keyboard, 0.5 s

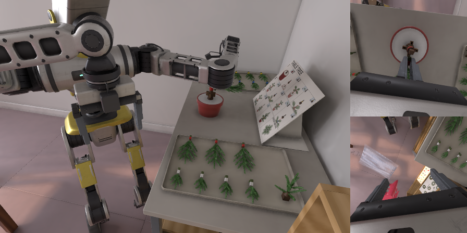R -139 291 369, 0 100 0, 89 0 46, 110. L 216 432 918, -16 99 6, 36 0 93, 8. Base. Camera 1376, 1 56 83, 100 -1 0

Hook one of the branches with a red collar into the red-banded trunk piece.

L> a2 f9 i1 x8
